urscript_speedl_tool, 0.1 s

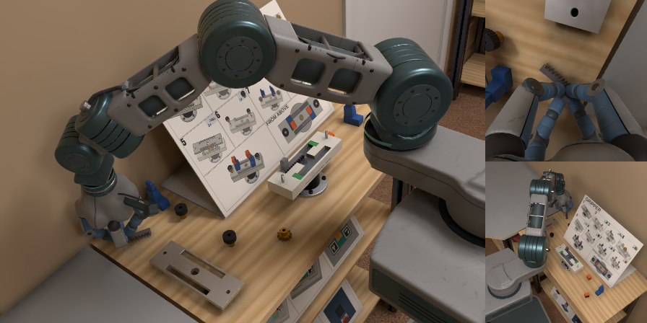R -338 688 654, -12 97 20, -94 -4 -34, 12, tips 0 -15 158, 13 0 158, 0 16 159, -15 0 157. Base. Camera 722, -9 64 77, 99 14 0

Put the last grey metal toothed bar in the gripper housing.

speedl(in_tool([0.000, 0.000, 0.000, 0.00, 0.00, 0.00]), a=5)
rq_move(220)
set_thumb([0.000, -0.037, 0.000])
set_index([0.041, 0.000, 0.001])
set_middle([0.000, 0.038, -0.004])
set_ring([-0.037, 0.000, 0.001])
set_base([0.000, 0.000, 0.00])
